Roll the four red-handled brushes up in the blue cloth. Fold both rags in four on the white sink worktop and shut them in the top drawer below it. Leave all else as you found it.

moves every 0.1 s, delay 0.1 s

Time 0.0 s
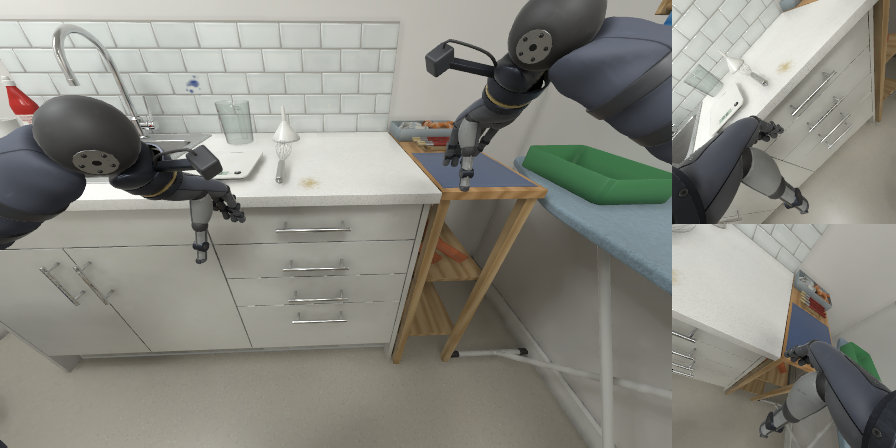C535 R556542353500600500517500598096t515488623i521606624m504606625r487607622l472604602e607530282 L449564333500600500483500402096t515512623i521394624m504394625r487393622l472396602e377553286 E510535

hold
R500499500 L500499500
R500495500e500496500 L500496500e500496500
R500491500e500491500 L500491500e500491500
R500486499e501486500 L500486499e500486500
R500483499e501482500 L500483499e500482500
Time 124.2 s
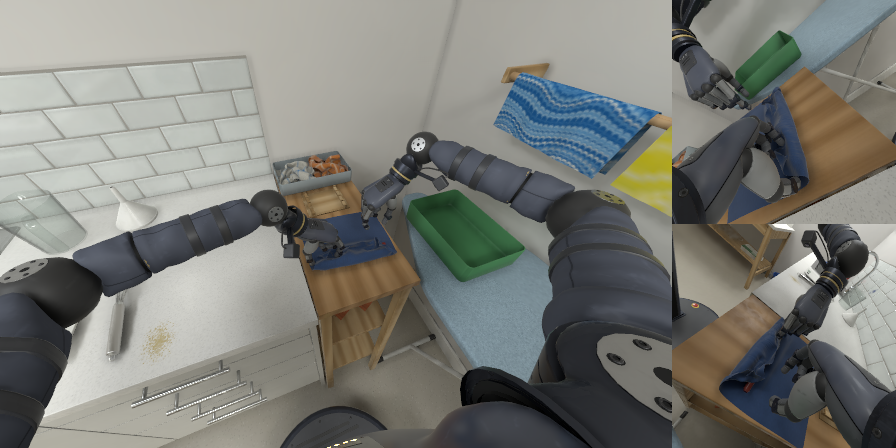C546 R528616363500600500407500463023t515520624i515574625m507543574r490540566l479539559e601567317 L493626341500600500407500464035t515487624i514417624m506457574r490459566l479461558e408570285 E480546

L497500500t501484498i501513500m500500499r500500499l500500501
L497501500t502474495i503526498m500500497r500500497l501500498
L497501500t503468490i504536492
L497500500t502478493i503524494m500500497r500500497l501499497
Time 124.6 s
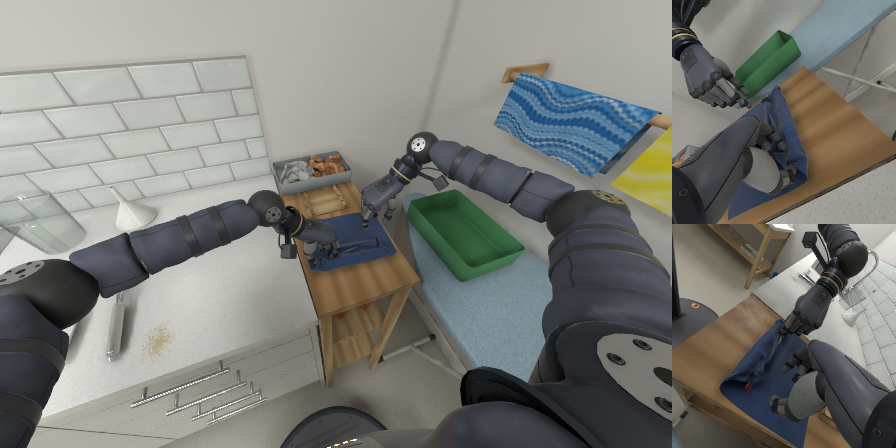C546 R528616363500600500407500463023t515520624i515574625m507543574r490540566l479539559e601567317 L491627341500600500406500465000t517459619i517441622m506457571r490460564l479461557e407570284 E480546

L497500499t500494499i500506499m500500497r500500497
L496500499t500500501i500500501m500500497r500500497l500500498
Lt499502502i499498501m500500497r500500497l500500498
L498500500t499503502i499497501m500500497r500500497l500500498
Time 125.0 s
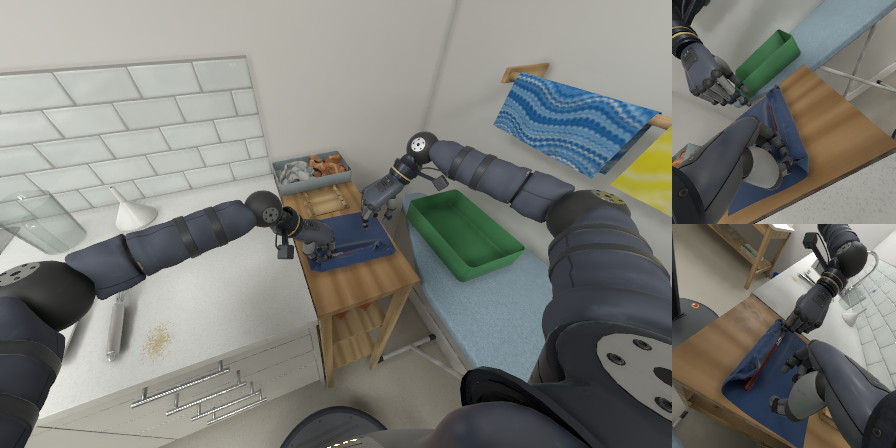C546 R528616363500600500407500463023t515520624i515574625m507543574r490540566l479539559e601567317 L490627341500600500407500464000t517458620i517442622m506457568r490460561l479460555e406571284 E480546

Lt499504503i499496502m500500497l500499498
Lt499504502i499496502m500499498r499499499
Lm500499501r499498500l500500501
Lm500500503r500499502
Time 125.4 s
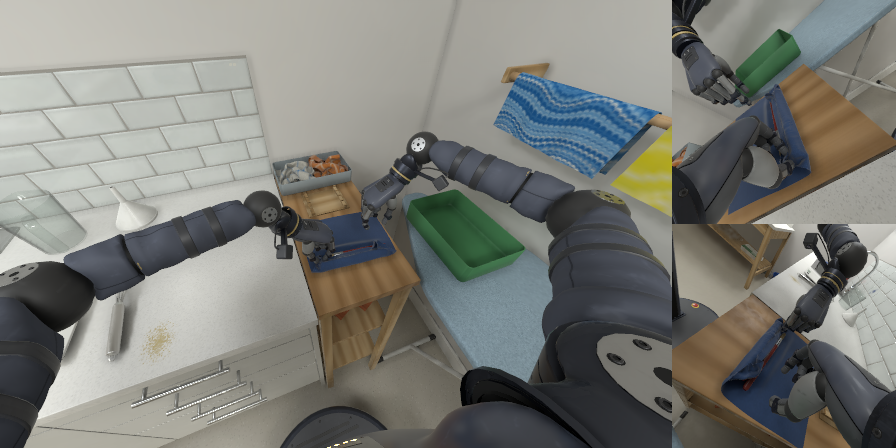C546 R528616363500600500407500463023t515520624i515574625m507543574r490540566l479539559e601567317 L490627341500600499407500464001t515462623i516438625m506456565r490459558l479459553e406571284 E480546

L500499500m500500504r500500503l500501503
L499498503501500500500i500499500m500500503r500500503
L498496506t500501501m500500503r500500503l501501502
L497495507m500500503l501500502
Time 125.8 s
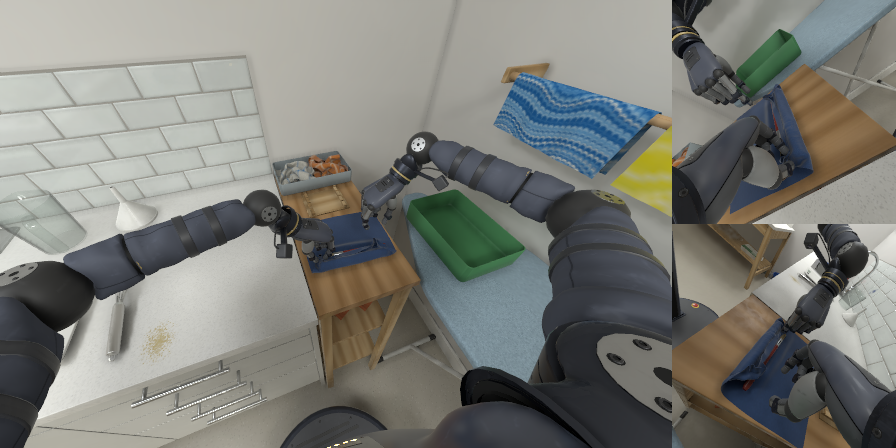C546 R528616363500600500407500463023t515520624i515574625m507543574r490540566l479539559e601567317 L489626342500600500407500464002t515464624i516436625m506456569r490459562l478460556e406570284 E480546

L496494508
L496492508t500501500r500500501l500500501
L497489507t500508500i499498500m500500502r500500502l500500502e501492502
L498487506t500516500i499490500m500500502e501492502
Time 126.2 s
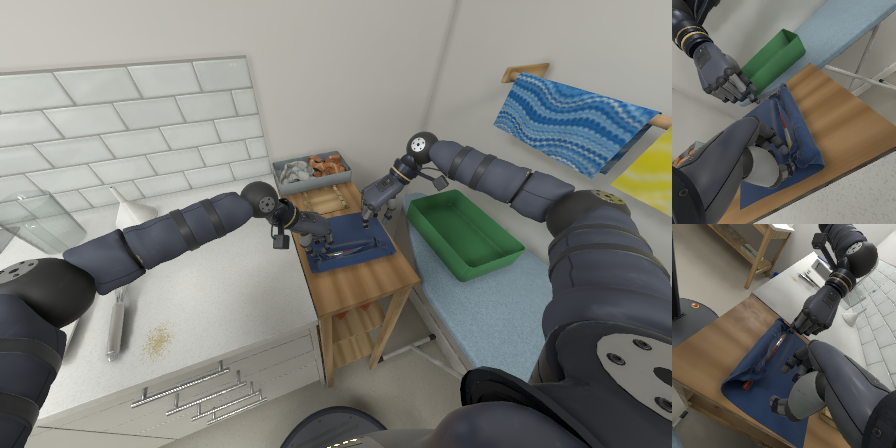C546 R528616363500600500407500463023t515520624i515574625m507543574r490540566l479539559e601567317 L488623345500600500406500465004t515465624i516436625m506456572r490459564l479460558e407570284 E480546

L497487506t500516500i499489500m500500502e501493502
L497489506r500501501e501493502
L498490505l500501501
L499491504
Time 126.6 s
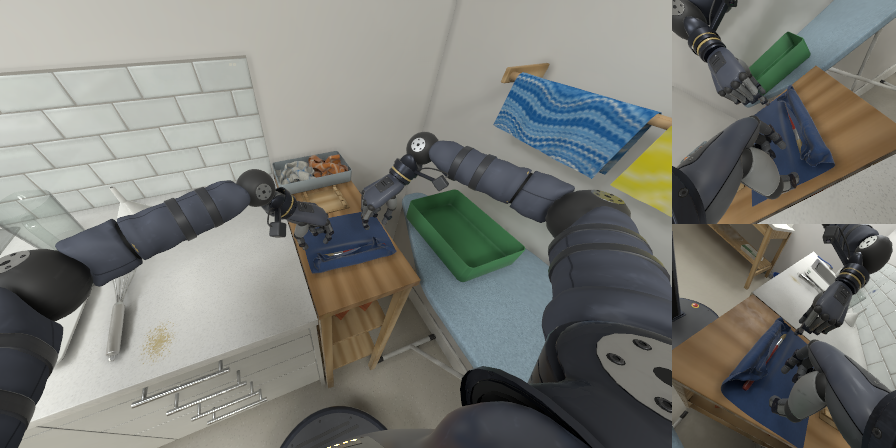C546 R528616363500600500407500463023t515520624i515574625m507543574r490540566l479539559e601567317 L487618348500600500407500465026t515481624i515425625m506456574r490460566l479460559e408566286 E480546

L499492504
hold
hold
hold
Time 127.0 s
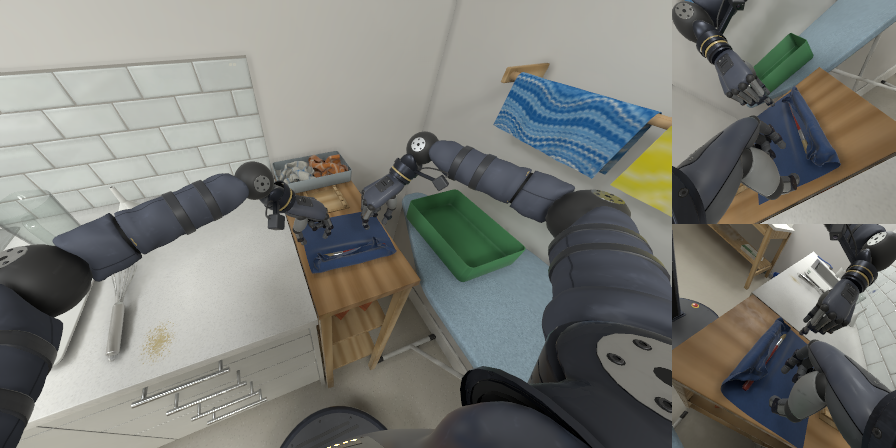C546 R528616363500600500407500463023t515520624i515574625m507543574r490540566l479539559e601567317 L486616349500600500407500464027t515482624i515424625m506456574r490460566l478461560e408565286 E480546

R500500502500504501500t500503500i500497500 L499500502500496500500t501496500i501502500
R500500504500508501500t501508499i501492499m500500498r500500498l500500499 L498500504500493499500t501485498i502513498m500500498r500500498l501499498
R500500505500510500500t500503500i500497500m499500500r499500500l500499500 L498500505500491500500t500496500i500503500m500500501r499500500l501500500
R500500505500511500500t500498500i500502500r500500501l500500501 L498501505500490500500t501486497i501513498m500500499r500500499l500500498
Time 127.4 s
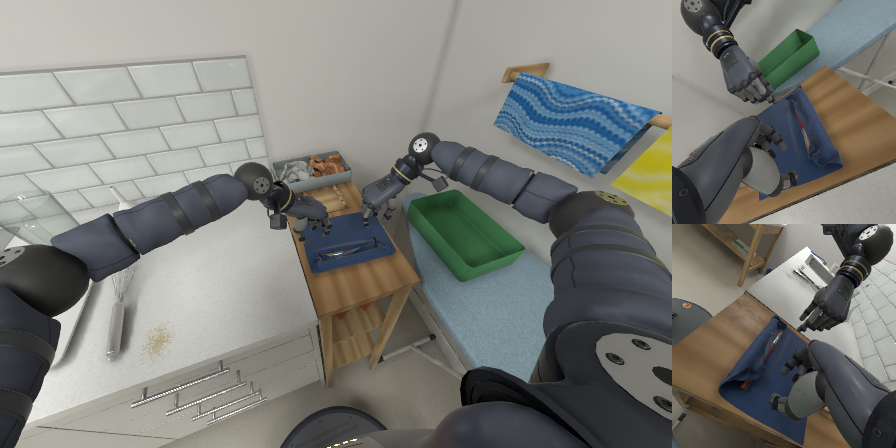C546 R528616364500600500405499470016t515525624i515569625m507543573r490540565l479539559e602567317 L486616350500600500409500458014t516474623i516432624m507456573r490460565l479461559e408564286 E480546

R500501506500511500500m500500501 L498501505500489500500t499506501i499495501m500500501r500500501l500500501
R500501506500511500500 L497500506500488500500
R499501507500512500500 L497500506500488500500
R500501507501514500500 L497501506501488500500
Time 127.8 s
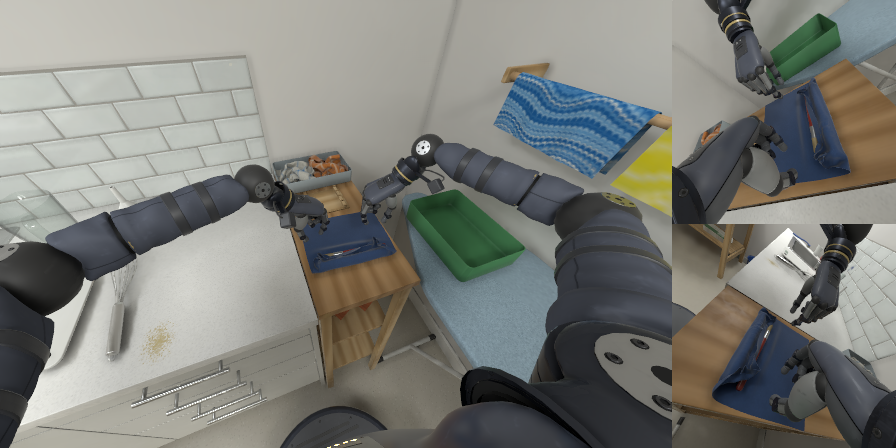C546 R528616366500600500401500486021t515521624i515572625m506543574r490540566l479539560e604567315 L485616353500600500418500443019t515477624i515429625m507456574r490460566l479461560e407563286 E480546

R500501507501515500500 L497501507501487500500
R500501507500515500500 L497501508500485500500e502492502
R500501508500515500500 L497501508500484500500
R500501509500516500500 L497501508500484500500
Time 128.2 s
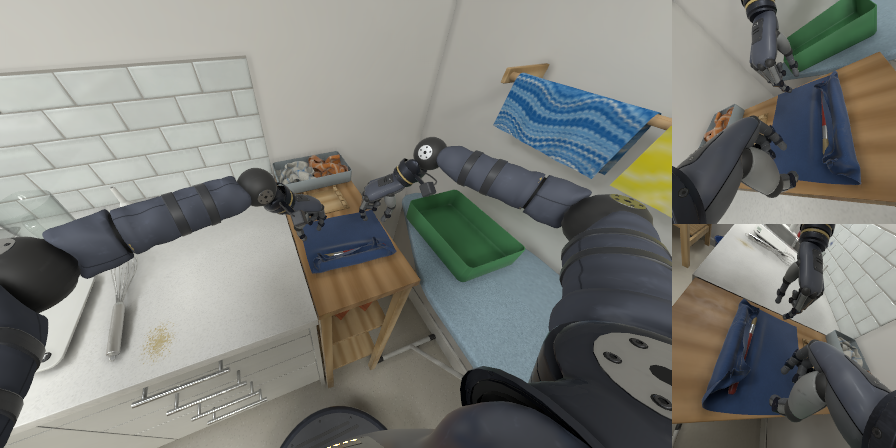C546 R528617370500600500401500511021t515521624i515572625m506543574r490540566l479539560e606566313 L483617356500600500433500426022t514479624i515427625m507456574r490460566l479461560e407560286 E480546

R500501509500517500500 L497502508500484500500
R499501509500517500500 L497501508500484500500
R499501509500517500500 L497501508500483500500
R500501510501517500500 L497501509500483500500
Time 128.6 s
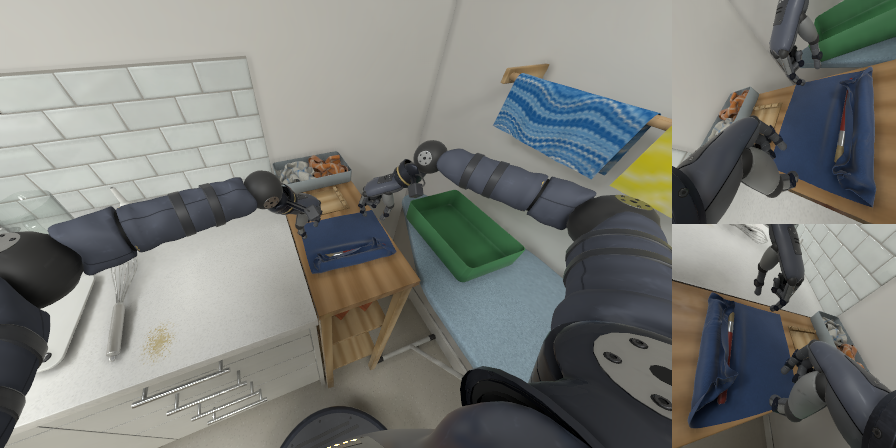C546 R528618374500600500406500533021t515521624i515572625m506543574r490540566l479539560e607566313 L482618359500600500450500413022t514479624i515427625m507456574r490460566l479461560e408559287 E480546

R500501509501517500500 L496501509500483500500e506496503
R500501509500517500500e501496500 L496501508500484500500
R500501509500517500500e500494501 L497501508500485500500
R500500508500516500500 L497501508500485500500
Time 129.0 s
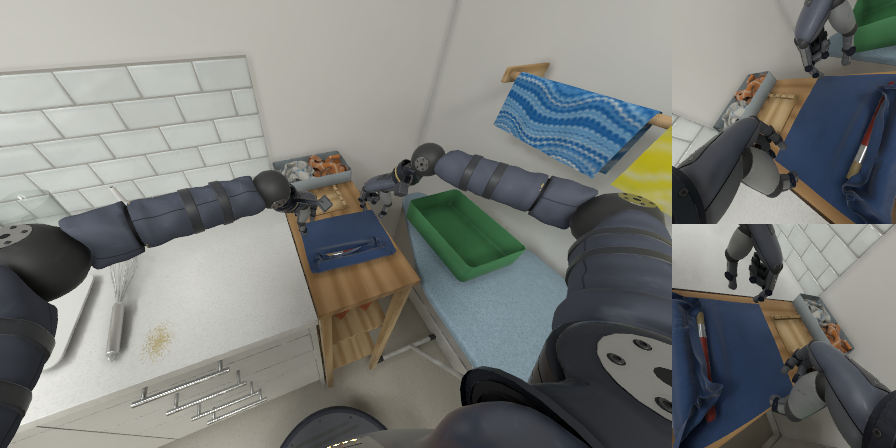C546 R528618378500600500417500556021t515521624i515572625m506543574r490540566l479539560e607565313 L481618363500600500473500404022t514479624i515427625m507456574r490460566l479461560e411558288 E480546

R499501507500514500500 L497502507500486500500
R499501507500513500500 L497501506500487500500
R500502507500513500500 L497502506500488500500
R500503506500512500500 L498503506500489500500
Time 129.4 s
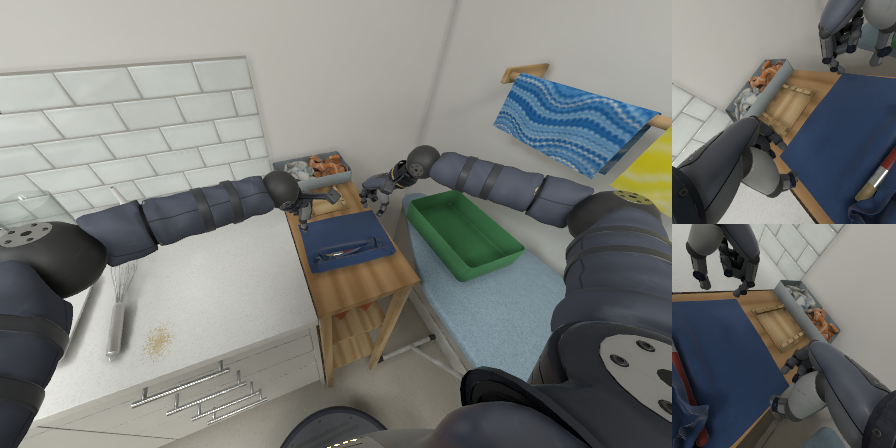C546 R528619382500600500433500574021t515521624i515572625m506543574r490540566l479539560e606565314 L479619367501600500495500400022t514479624i515427625m507456574r490460566l479461560e416559290 E480546

R499507506500509500500 L498507506500491500500
R498511506500506500500 L498511506500494501500
R498515507 L498516506
R498517507 L497517506
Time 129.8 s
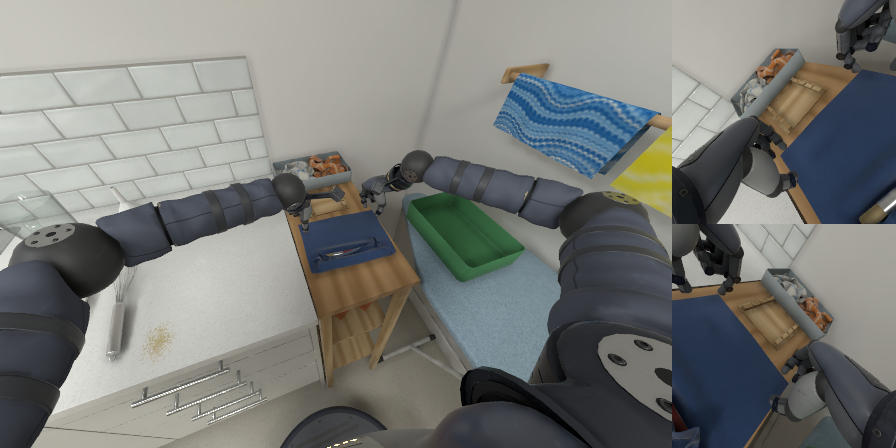C546 R527623385500600500440500580021t515521624i515572625m506543574r490540566l479539560e604567315 L478623369500600500505500400022t514479624i515427625m507456574r490460566l479461560e419561291 E480546

R498512504 L498512504
R499504501
hold
hold
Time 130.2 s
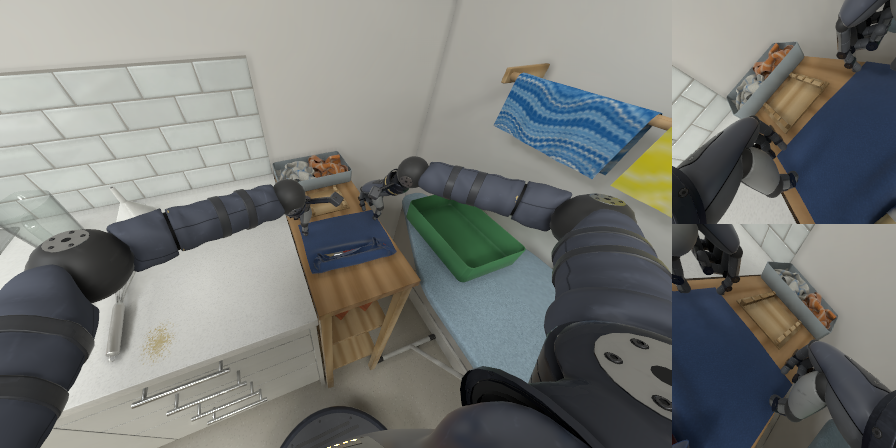C546 R527626386500600500440500580021t515521624i515572625m506543574r490540566l479539560e603568316 L478626370500600500505500400022t514479624i515427625m507456574r490460566l479461560e420563291 E480546

hold
R500503500 L500503501
R500505501 L500505501
R500506501 L500506500
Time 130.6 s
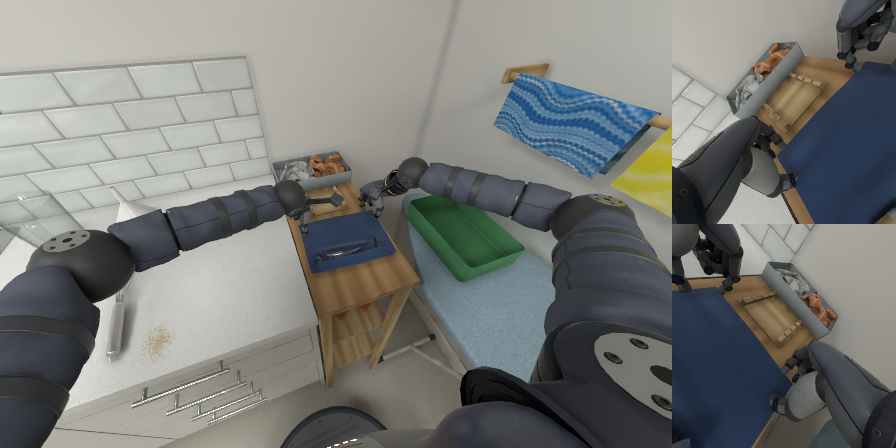C546 R527627386500600500440500580021t515521624i515572625m506543574r490540566l479539560e603568316 L478627371500600500505500400022t514479624i515427625m507456574r490460566l479461560e420564291 E480546

R500505500 L500505501
R500503500 L500503501
R500501500 L500501500
hold
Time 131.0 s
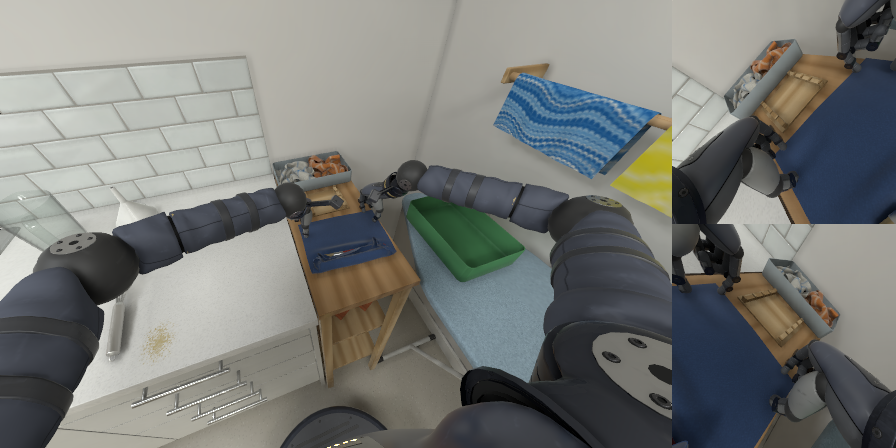C546 R527629386500600500440500580021t515521624i515572625m506543574r490540566l479539560e603569316 L478629371500600500505500400022t514479624i515427625m507456574r490460566l479461560e421565291 E480546

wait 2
R500501500 L499501500
R500502500 L499502500
R500503500 L500503500
Lt501500500
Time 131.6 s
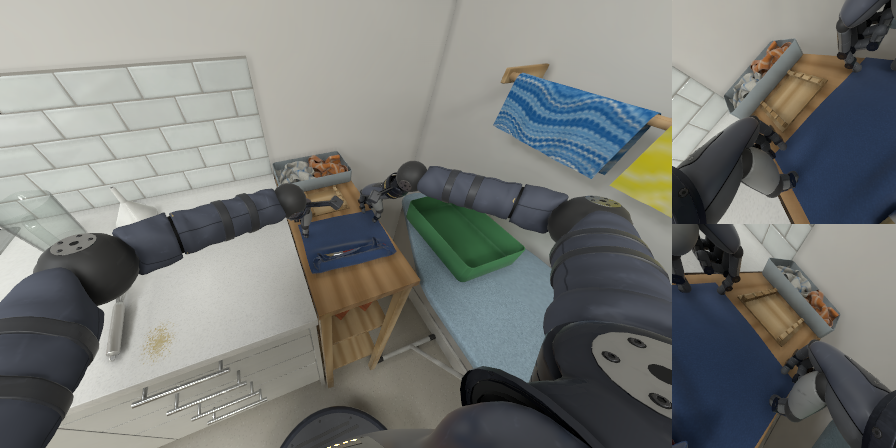C546 R527629386499600500440500580021t515521624i515572625m506543574r490540566l479539560e603569316 L478629371500600500505500400022t514479624i515427625m507456574r490460566l479461560e421565292 E480546

R500503500 L500503500
R500504500 L500504500
hold
R500505500t500499501
Li500501501
hold
Lt501501500
hold
Rt501504500i500497500 L500505500t500496500i500506500
R501505499t501505500i500496500 L500505499i500507499
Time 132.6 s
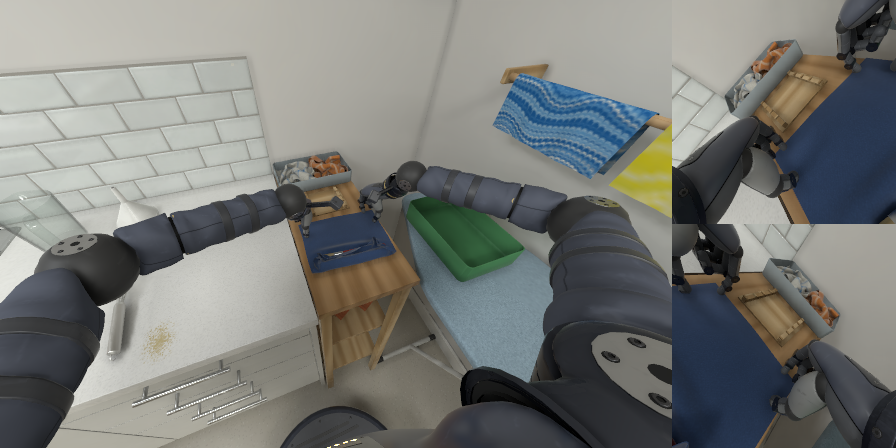C546 R527629386500600500440500580021t514521625i515572625m506543574r490540566l479539560e602569317 L478629371500600501505501400022t515479624i515428626m507456574r490460566l479461560e421565292 E480546

R502505498t501506500i500496500 L500505498t500496500i501508499
R502505498t501506500i500496500 L499506497t500496500i501508499
R502505498t501505500i500496500 L499505497
Rt501505500i500496500 L499505497t500497500i500504500
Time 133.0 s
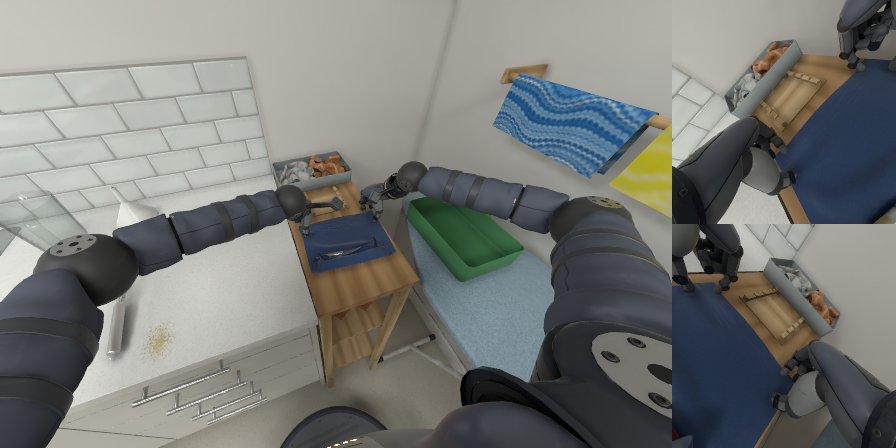C546 R527629386500600500440500580015t515526625i515568625m506543574r490540566l479539560e603569316 L478629371500600501505501400013t515474624i515435625m507456574r490460566l479461560e420565292 E480546

R501505499t501505500i500496500 L500505497t499497500i500504500
R502505498t500505500i500496500 L500506497t499497500i500504500
R502505498t500506499i500496500 L500506497t499497500i500505500
R502505498t500506499i500495500 L500506496t500496500i501505500
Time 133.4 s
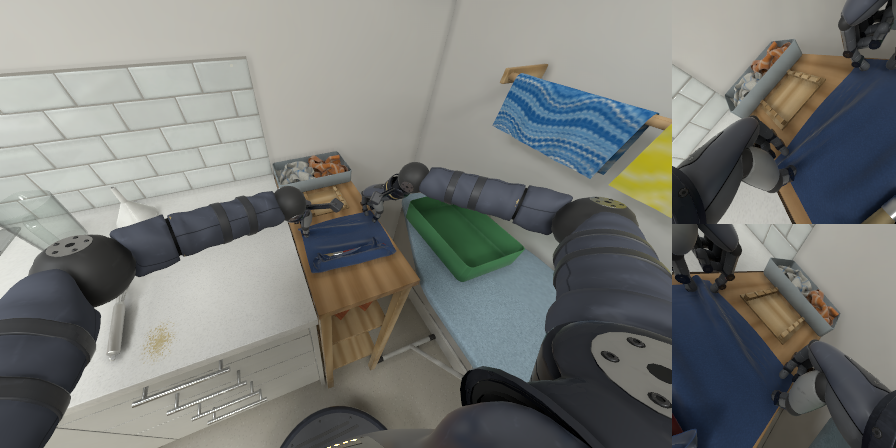C546 R528629385500600500440500580008t515530625i516563625m506543574r490540566l479539560e604569315 L478629370500600501505501400008t515470624i515438626m507456574r490460566l479461560e420565292 E480546

R502505498i500495500 L500506496i501507500
R502505498t501504500i501495500 L500506496t500496500i501507499
R503505497t500503501i501494500 L500507496i501509499
R503506497t500503500i501493499 L500506496t500496500i501508499
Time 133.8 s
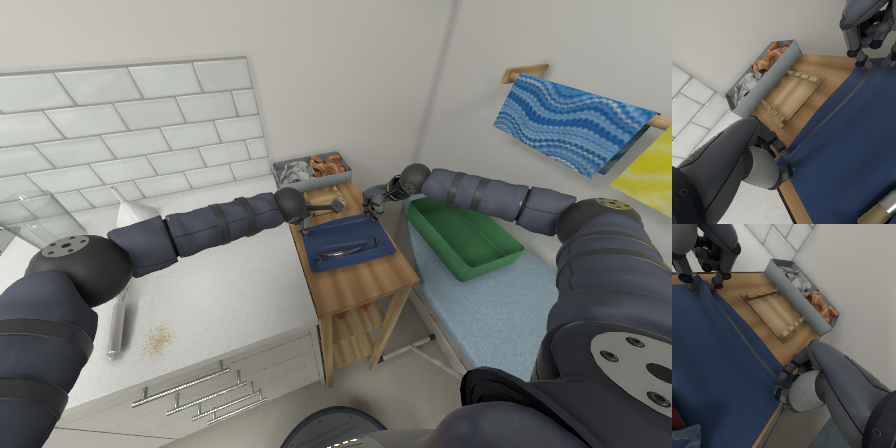C546 R528629384499600501440499580001t515536624i516560626m506543574r490540566l479539560e605569314 L478629368500600501505501400001t515466624i516442626m507456574r490460566l479461560e419565291 E480546

R503506497t500504500i501492499 L500505496t500496500i501507498
Rt500505500i501492499 L500505497t500496500i501508498
Lt500496500i500502499
Rt500506500i501493498 Li500501500
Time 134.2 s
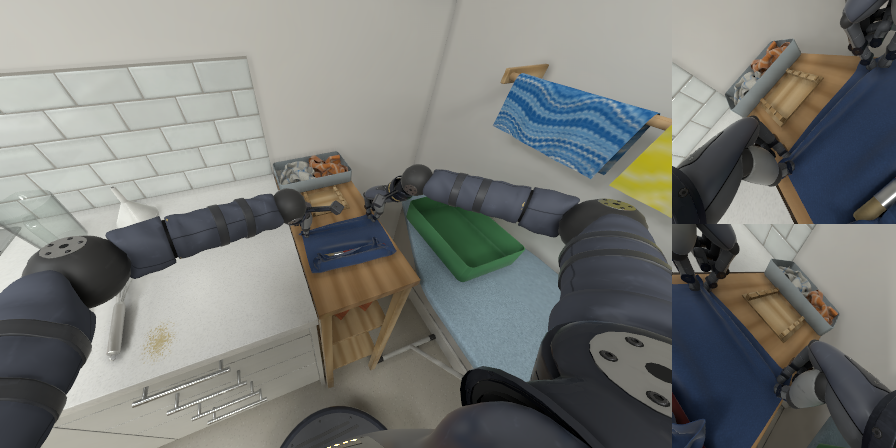C546 R529629383499600501440499580000t515540625i516554626m506543574r490540566l479539560e606569314 L478629367500600501505501400000t515462625i516447626m507456574r490460566l479461560e418565291 E480546

Rt501513495i502484494m500500499r500500499l500500499 Lt501487495i503515494m500500499r500500499l500500499
Rt503525488i505471487m500500497r500500497l500500497 Lt503475489i506528487m500500497r500500497l500500497
Rt505535480i508462478l501500497 L500505500t504465481i507537478l501500497
Rm500500497r500500497 Lt504466482m500500497r500500497
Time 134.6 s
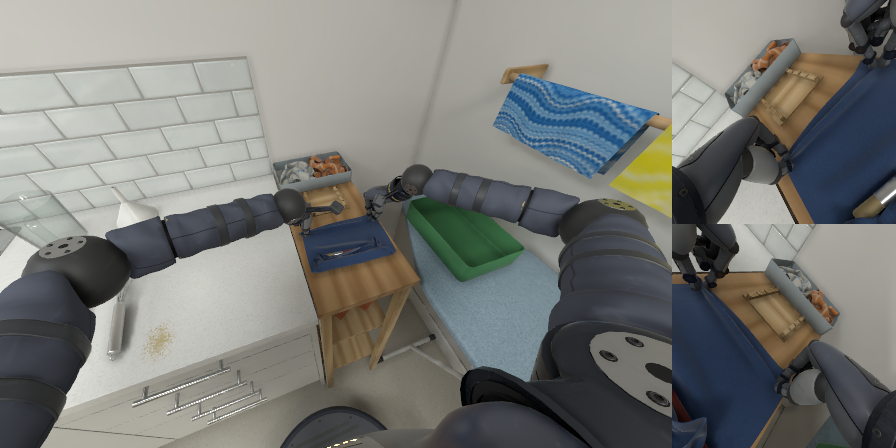C546 R529629383499600501440499580000t515541625i516553626m506543573r490540565l478539559e606569314 L478629367500600501505501400000t516461624i517447626m507456573r490460565l478461558e418565291 E480546

Rm500500497r500500497l501501498 Lm500500497r500500497l501499497
Rm500500497r500500497l501500498 Lt504466482m500500497
Rm500500497r500500497l500500498 Lm500500497r500500497l500500498
R502503500m500500497r500500497l500500498 L500503500m500500497r500499497l500500498
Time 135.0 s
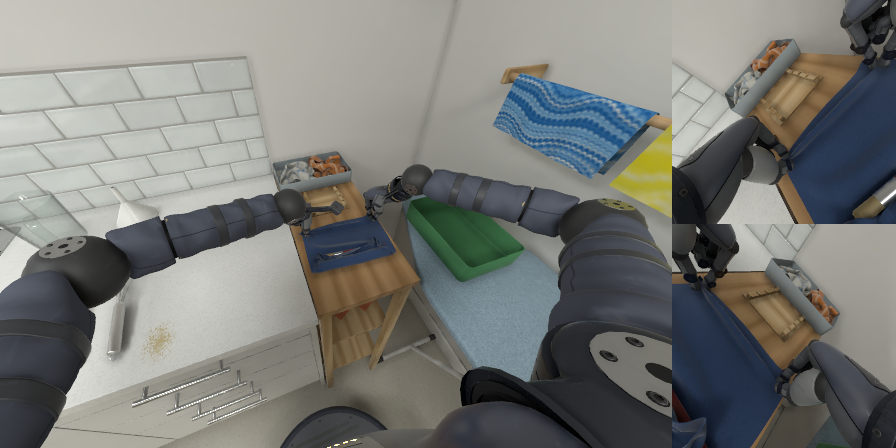C546 R529629383499600500440499580000t515541625i517553626m506544569r490540561l479540555e606569314 L478629367500600501505501400000t516460624i517447626m507456569r490460561l479460555e418565291 E480546

R502502500m500500497l500500498 L500501500499499500500m500500497l500500498
R501499500500500499500m500500497r500501498l500501498 L500499499m500500497r500499498l500499498
R501496499m500500497r500501498l500501498 L500496499499500500500r500499498
R501494499m500501498 L500494499m500499498l500499499
